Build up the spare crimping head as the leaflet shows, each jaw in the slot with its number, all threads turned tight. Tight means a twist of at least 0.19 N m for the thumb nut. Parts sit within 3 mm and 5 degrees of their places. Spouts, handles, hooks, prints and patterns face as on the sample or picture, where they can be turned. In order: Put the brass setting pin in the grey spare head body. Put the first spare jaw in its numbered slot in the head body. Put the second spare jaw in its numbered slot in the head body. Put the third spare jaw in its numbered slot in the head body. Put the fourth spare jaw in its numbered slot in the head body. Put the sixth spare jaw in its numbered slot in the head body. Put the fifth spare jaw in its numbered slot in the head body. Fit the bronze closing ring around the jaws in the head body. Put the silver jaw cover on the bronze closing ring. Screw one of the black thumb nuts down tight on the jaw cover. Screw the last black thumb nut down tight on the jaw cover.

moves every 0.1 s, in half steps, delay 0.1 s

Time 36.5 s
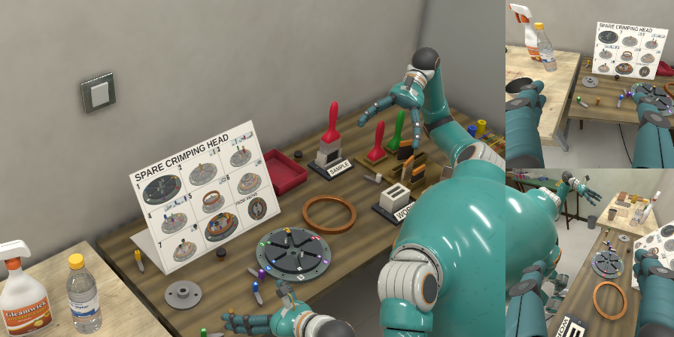C539 R593764616453545424412486545126t500425646i512574647m488574647e646805682 L508787494438538568573498568126t500575645i512426647m488426647e576831438

hold
B500501499
B501505495
B502511491
B503516486
B503521482
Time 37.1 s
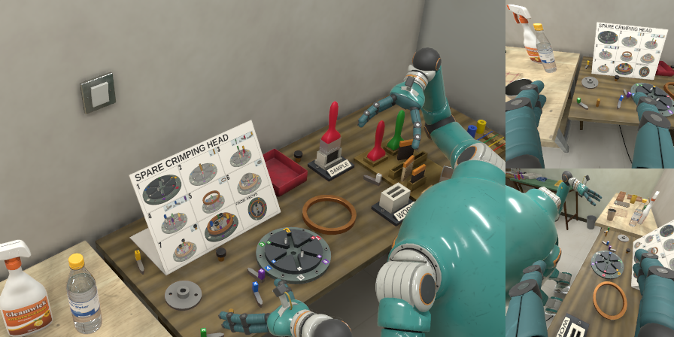C539 R593764616452545425413486547126t500425646i512574647m488574647e647805680 L506786494439538569574498567126t500575645i512426647m488426647e573831437

B504525478
B505529475
B506531473
B506534471
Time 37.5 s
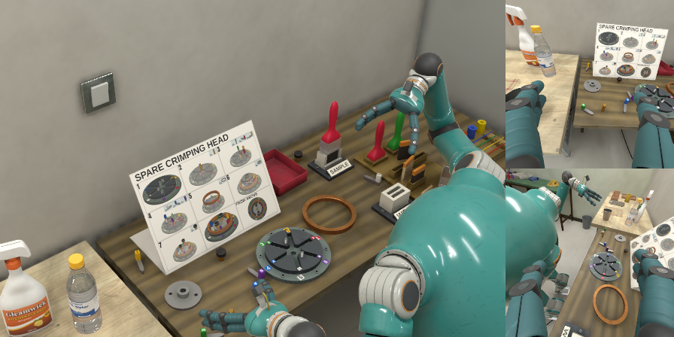C539 R590764610448545428416486552126t500425646i512574647m488574647e648805671 L495786495443538573578498562126t500575645i512426647m488426647e559830434

B507535469
B507536468
B507536469
B506535470
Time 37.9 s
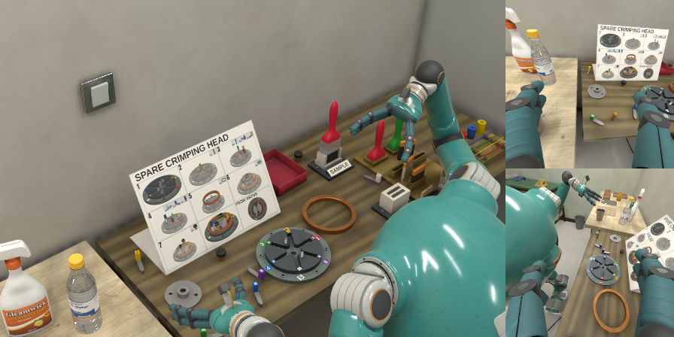C539 R586764604442545432420486559126t500425646i512574647m488574647e648805659 L482786497449538577583498555126t500575645i512426647m488426647e538830431

B506533471
B505530473
B505527476
B504524479
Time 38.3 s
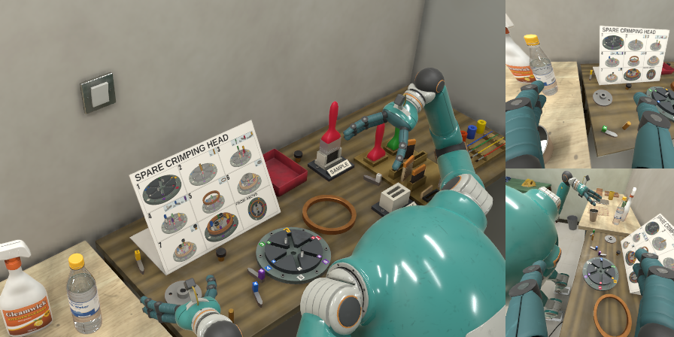C539 R580764597435545439427486566126t500425646i512574647m488574647e648805647 L466787501458538582588498547126t500575645i512426647m488426647e518830429

B503520483
B503515487
B502509492
B501504496
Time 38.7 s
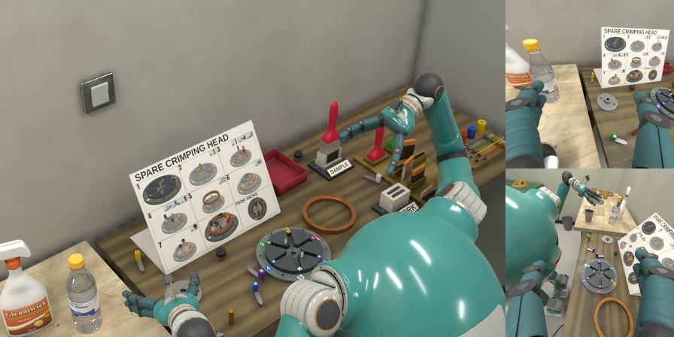C539 R576764594432545442430486570126t500425646i512574647m488574647e647805640 L457787504462538584591498542126t500575645i512426647m488426647e505830430

hold
hold
hold
hold
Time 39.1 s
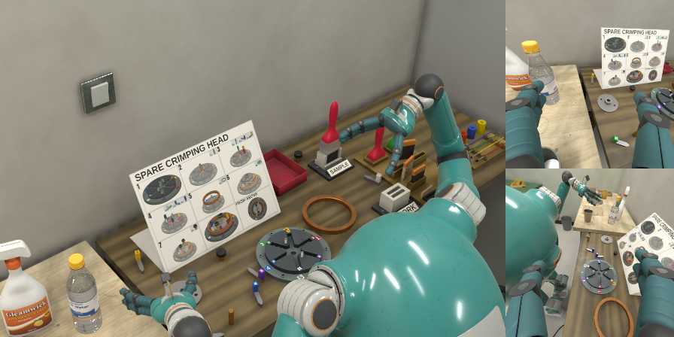C539 R576764594432545443431486571126t500425646i512574647m488574647e647804639 L456787504463538585591498541126t500575645i512426647m488426647e504831430

R486506489508496503500t500506500i500494500m500494500
R472514477518492504500t500512500i500488500m500488500
R457520466527488507500t500511500i500489500m500489500
R446524458534486508500t500509499i500490499m500490499
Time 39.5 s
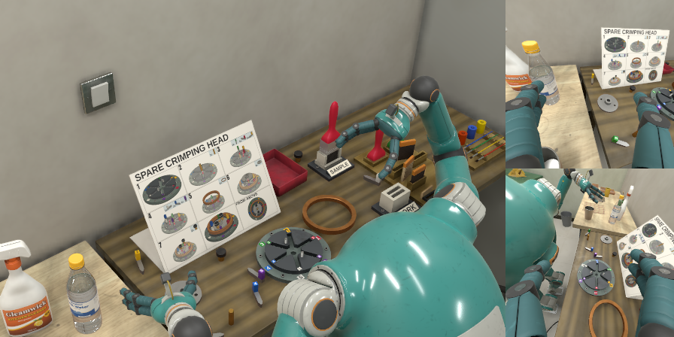C539 R573766591433548444429480568118t500431646i512567647m488567647e645803640 L456787504463538585591498541126t500575645i512426647m488426647e504831430

R433530448541480510500t500507500i500489500m500489500e429466520
R425534439545476511500t500506500i500489500m500489500e404460517
R415538432550470510500t500506500i500488500m500488500e388452513
R414542431552468510500t500507500i500489500m500489500e376452500
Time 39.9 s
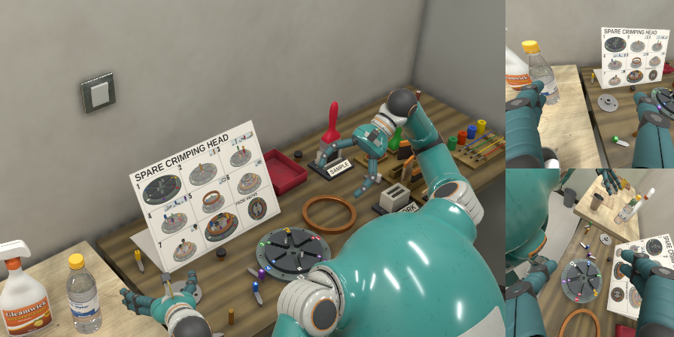C539 R557774578438561451422454543092t500443646i512552647m488552647e629796644 L456787504463538585591498541126t500575645i512426647m488426647e504831430

R412546430552466510500t500507500i500489500m500489500e368456488
R411550428551464508500t500508500i500488500m500488500e366462474
R411554428550464507500t500509500i500488500m500488500
R412556430548462505500t500509500i500488500m500488500
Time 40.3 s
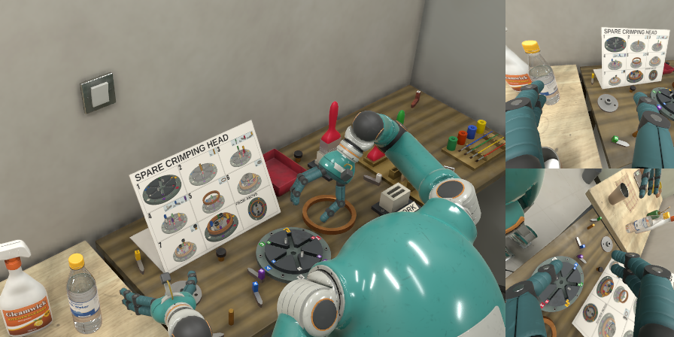C539 R538784563445574461420440500069t500452646i512538647m488538647e601786641 L456787504463538585591498541126t500575645i512426647m488426647e504830430

R414560431545460503500t500509500i500488500m500488500
R415562432544460501500t500510500i500489500m500489500
R416564434542460500500t500512500i500494500m500494500
R416566434541458498500t500512500i500496500m500496500
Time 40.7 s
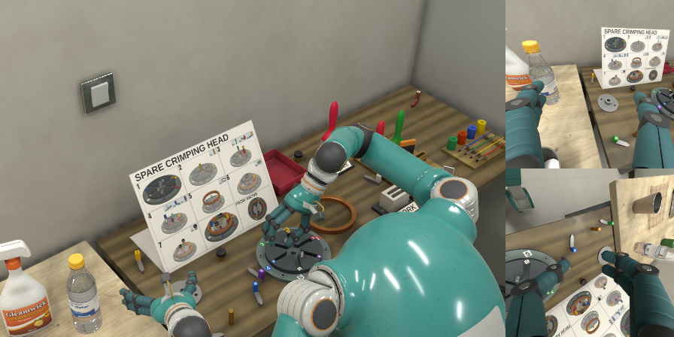C539 R520798548454584473428446457043t500464646i512524647m488524647e577780628 L456787504463538585591498541126t500575645i512426647m488426647e504830430

R416568434538458498500t500509500i500499500m500499500
R419566437537458497500t500507498i500493498m500493498
R431558445533460496500t500504500i500499500m500499500
R442552454528464494500t500506498i500496499m500496499
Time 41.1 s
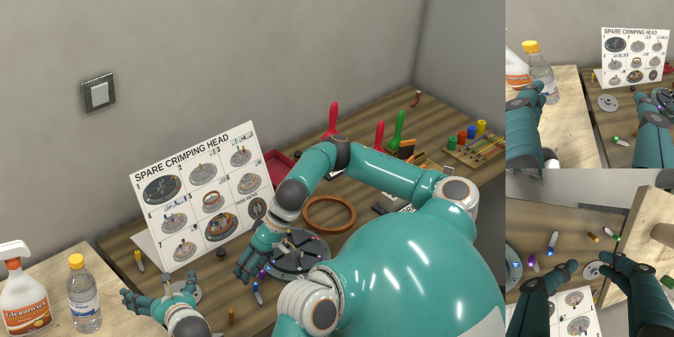C539 R503812534463592485446465423027t500475645i512519646m488519646e560777610 L456787504463538585591498541126t500575645i512426647m488426647e504830430

R456548465518476496500t500513496i500492497m500492497
R470542476510486499500t500501500i500502500m500502500
R484536487
R496528496i500506502m500506502
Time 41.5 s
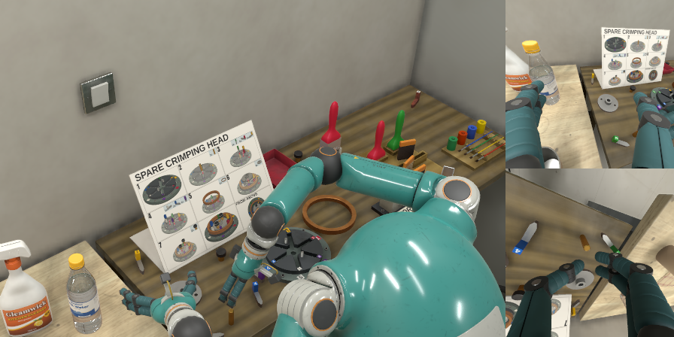C539 R495822528467594491459477411018t500482644i512517645m488517645e552777597 L456787504463538585591498541126t500575645i512426647m488426647e504830430

R500516500
hold
R500500500
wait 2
R497512500t500504500i500495500m500495500
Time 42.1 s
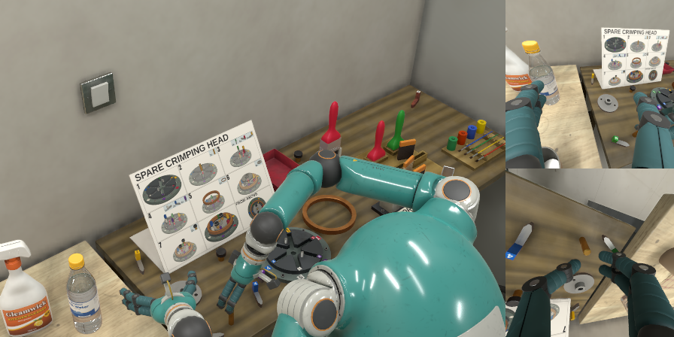C539 R495825527467594491459477412026t500478645i512521647m488521647e552779597 L456787504463538585591498541126t500575645i512426647m488426647e504831430

R497526500
R499530501i500495500m500495500
R500526500t500504501i500495500m500495500
R500518500i500495500m500495500
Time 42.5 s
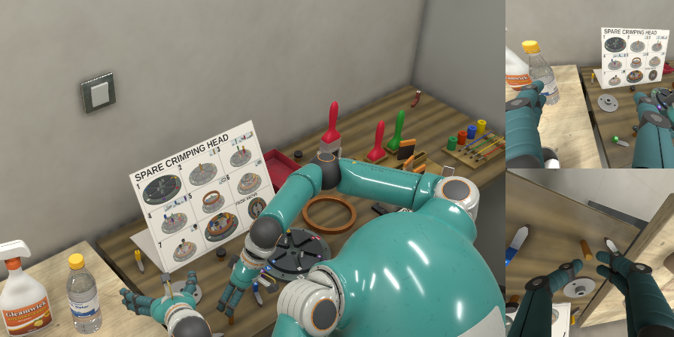C539 R494830527467594491459477412018t500482645i512517647m488517647e552782597 L456787504463538585591498541126t500575645i512426647m488426647e504831430

R500510500t500504500i500495500m500495500
Rt500506500i500495500m500495500
Rt500506500i500495500m500495500
Rt500500499i500499500m500495500
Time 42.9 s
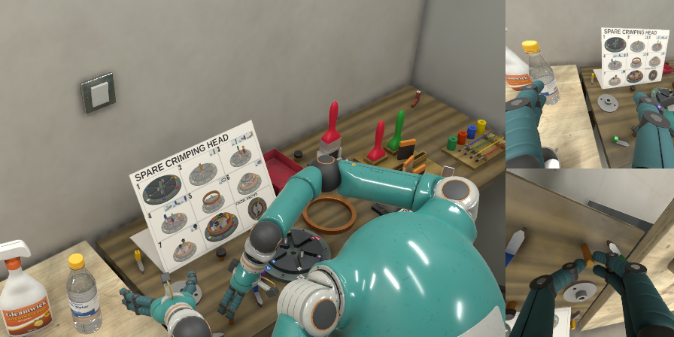C539 R494832527467594491459477412008t500486646i512512647m488511647e552783597 L456787504463538585591498541126t500575645i512426647m488426647e504831430

Rt500499499m500495500
Rt500505498i500495498m500499499
Rt500509497i500494497m500498498
Rt500512496i500491497m500496497
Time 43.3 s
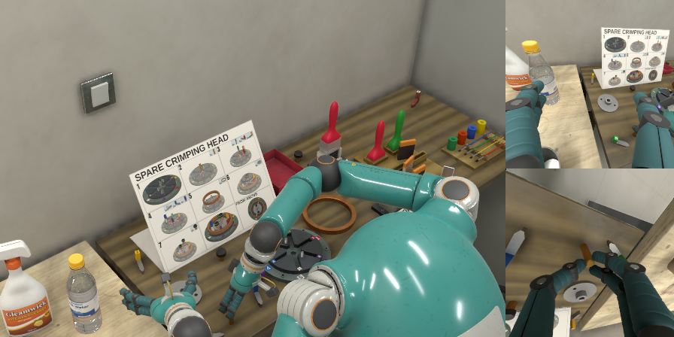C539 R494832527467594491459477412005t500487645i512512647m488506647e552783597 L456787504463538585591498541126t500575645i512426647m488426647e504831430

hold
Rt500508497i500490496
Ri500488496
Ri500488495
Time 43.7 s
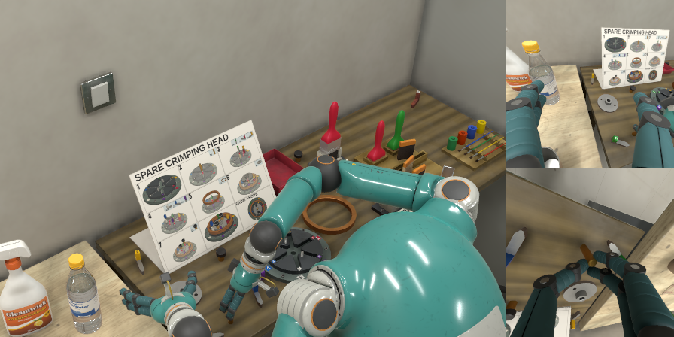C539 R494832527467594491459477412000t500490645i512513648m488503644e552783597 L456787504463538585591498541126t500575645i512426647m488426647e504831430

hold
R500498500
R500488500
R503474503
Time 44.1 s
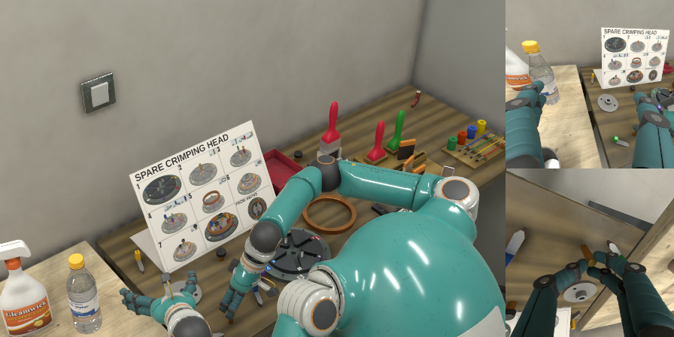C539 R494832527467594491459477412000t500490645i512513648m488502644e552783597 L456787504463538585591498541126t500575645i512426647m488426647e504831430

R510462513
R518456527500502500500
R533462547501504499500
R545468562501506499500
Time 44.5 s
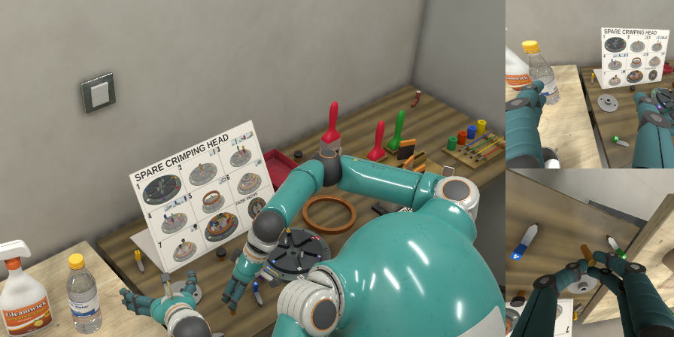C539 R496825530467594491459477412000t500490645i512513648m488502644e553779600 L456787504463538585591498541126t500575645i512426647m488426647e504831430

R554472573500508500500
R557472579500508500500e553486572
R557478579501508499500e558486572
R557484579500508500500
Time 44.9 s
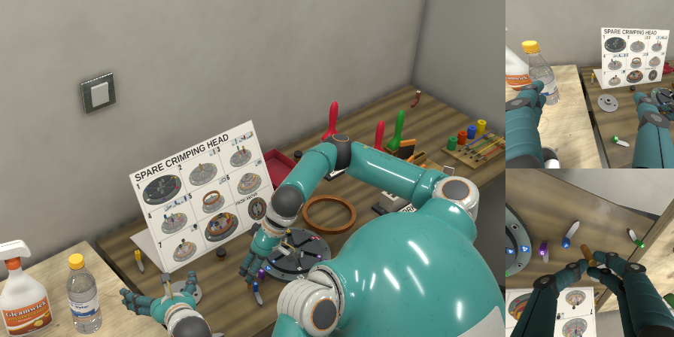C539 R507818546466594493454477414000t500490645i512513648m488502644e562777614 L456787504463538585591498541126t500575645i512426647m488426647e504831430

R560492582497508500500
R560496582494506500500
R560504582492506500500
R557508582492506500500
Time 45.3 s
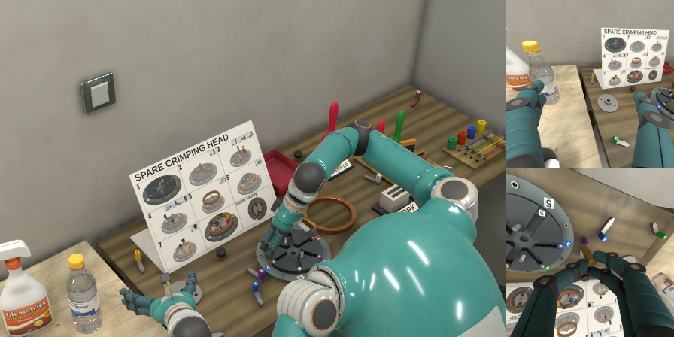C539 R518816561465594493450476417000t500490645i512513648m488502644e579778630 L456787504463538585591498541126t500575645i512426647m488426647e504831430

R555512578492506500500
R550516569492506500500
R538528552t500506498i500487495
R524536532499502499500
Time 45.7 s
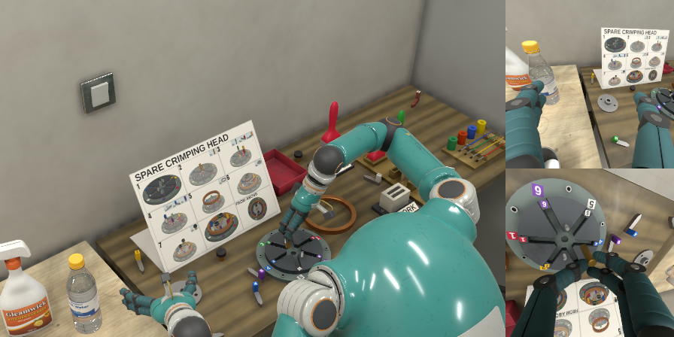C539 R532818580464593488446469422000t500490645i512513648m488502644e601784641 L456787504463538585591498541126t500575645i512426647m488426647e504831430

R511534517
R503526506
R500516500
hold
